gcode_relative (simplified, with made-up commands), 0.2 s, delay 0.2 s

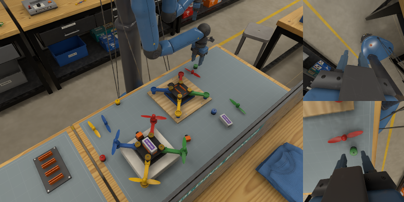R 327 53 857, 0 0 -100, -89 45 0, 46. L 191 480 910, 0 0 -100, 18 -98 0, 33. Base. Camera 437 -993 1720, -23 58 -78, 93 38 0

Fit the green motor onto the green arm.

T1 G91 G1 X0.1 Y0.2 Z-5.2 A0.0 B0.0 C-0.2 S46.3
